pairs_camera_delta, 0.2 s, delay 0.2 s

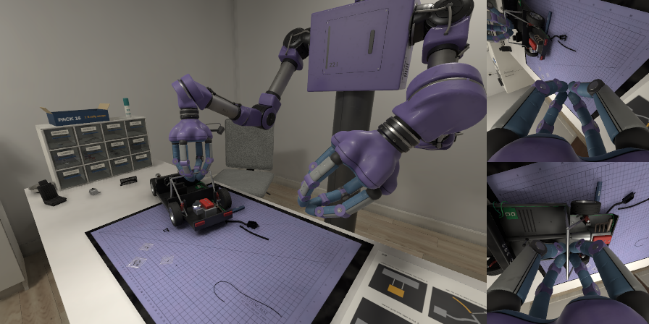R -162 43 736, 5 99 12, -21 13 -97, 14, tips 0 -17 179, 17 0 179, 0 17 179, -18 0 179. L 138 81 463, -60 65 48, 77 29 57, 9, tips 0 14 179, 13 0 179, 0 -14 179, -14 0 179. Camera 390, -3 -95 -31

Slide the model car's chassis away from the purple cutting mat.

R: position x=+0 y=+0 z=+0 grip=-14 thumb thumb_x=+0 thumb_y=+8 thumb_z=+0 index index_x=-8 index_y=+0 index_z=+0 middle middle_x=+0 middle_y=-9 middle_z=+0 ring ring_x=+8 ring_y=+0 ring_z=+0 | L: position x=+0 y=+0 z=+0 grip=-1 thumb thumb_x=+0 thumb_y=+0 thumb_z=+0 index index_x=+0 index_y=+0 index_z=+0 middle middle_x=+0 middle_y=+0 middle_z=+0 ring ring_x=+0 ring_y=+1 ring_z=+0
